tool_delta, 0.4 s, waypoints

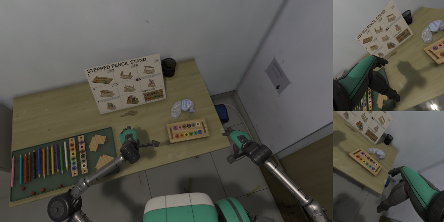R 303 965 297, 0 100 1, -28 -1 96, 96, tips 15 -12 123, 24 105 124, 6 106 125, -10 40 68, -21 39 59. L -143 981 314, 0 100 0, 27 0 -96, 96, tips 15 12 123, 21 -106 124, 4 -106 125, -12 -107 122, -28 -104 102. Base. Camera 1937, 1 90 44, 100 -1 0

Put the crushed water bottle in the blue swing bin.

R493592535484476457500t500500500i500500500m499500500r500500498l500500500 L500500500
